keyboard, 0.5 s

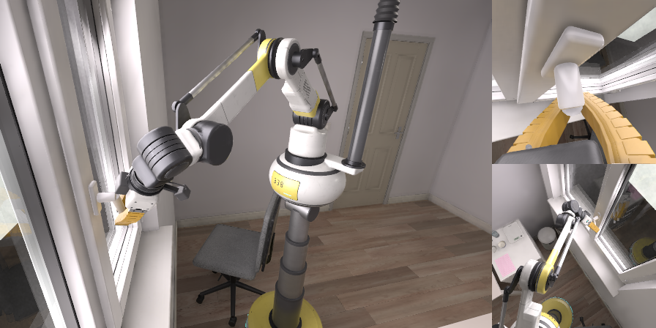R -280 341 497, -56 74 36, -22 -55 80, 12. Camera 1685, 2 37 93, 100 -4 0

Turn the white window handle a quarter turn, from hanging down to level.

> a5 r26 w18 i20 j5 x7
